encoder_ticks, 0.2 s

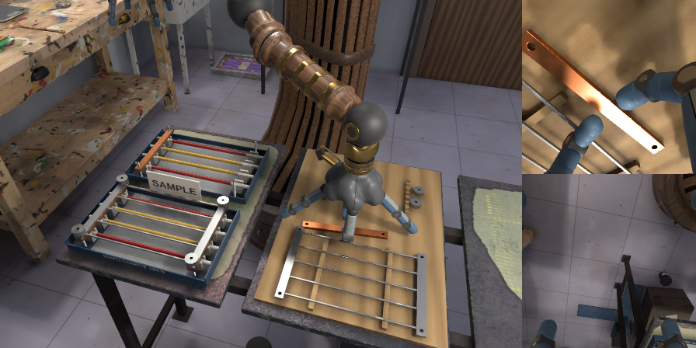R joints 84 65 -101 133 64 -100 -41, 462 -353 236, 0 0 -100, 0 100 0, 195, tips 0 -110 179, 109 0 179, 0 109 179, -109 0 179. L joints -3 57 101 85 -57 -78 -48, 495 656 23, -1 0 -100, -76 -65 1, 26, tips 0 23 163, 144 0 159, 0 -23 163, -146 0 158. Torso joints 490. Camera 1049 1027 730, -48 -59 -65, -77 63 -1
3009,2783,901,3561,2778,914,1579,195,0,-110,179,109,0,179,0,109,179,-109,0,179,2009,2692,3200,3019,1401,1157,1500,26,0,23,163,144,0,159,0,-23,163,-146,0,158,490

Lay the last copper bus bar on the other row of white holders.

3008,2783,901,3560,2778,914,1579,195,0,-110,179,109,0,179,0,109,179,-109,0,179,2012,2683,3204,3003,1409,1170,1506,26,0,23,162,147,0,157,0,-22,163,-146,0,158,490
